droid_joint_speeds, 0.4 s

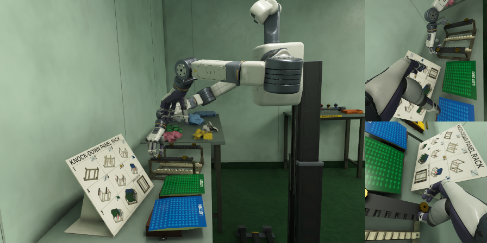R joints 62 16 -81 63 79 -45 -24, 618 22 955, -1 -1 -100, 43 90 -1, 33, tips 15 23 125, 24 71 125, 6 71 125, -10 41 65, -21 39 59. L joints 55 77 -51 116 95 -61 -17, 476 294 1174, 0 0 -100, -64 77 0, 96, tips 15 12 123, 21 -106 124, 4 -106 125, -13 -107 122, -28 -104 102. Torso joints 873. Base. Camera 357 1312 1336, 10 -98 -16, -99 -9 -5

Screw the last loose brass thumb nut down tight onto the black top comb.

[0.08, -0.49, 0.29, -1.08, 0.70, -0.89, -2.08, 0.66, 0.000, 0.000, 0.000, 0.000, 0.000, 0.000, 0.000, 0.000, 0.000, 0.000, 0.000, 0.000, 0.000, 0.000, 0.000, 0.00, 0.00, 0.00, 0.00, 0.00, 0.00, 0.00, 0.00, 0.000, 0.000, 0.000, 0.000, 0.000, 0.000, 0.000, 0.000, 0.000, 0.000, 0.000, 0.000, 0.000, 0.000, 0.000, 0.000, 0.000, 0.000, 0.000]
